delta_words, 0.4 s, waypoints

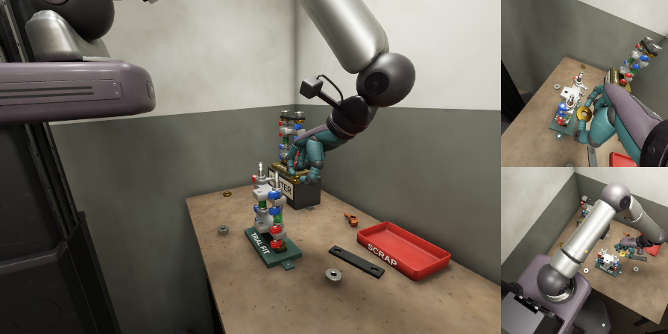R 87 182 451, -32 94 -9, -30 -1 96, 17, tips 17 24 107, 18 67 108, 7 45 63, -10 43 56, -22 42 51. Base. Camera 372, -2 30 95, 100 6 0

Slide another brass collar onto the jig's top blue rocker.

R left 24 up 30 away 12 cw 7 tipleft 1 close 15t500505497i501491496m500500500r500499501l500500500 B500500500
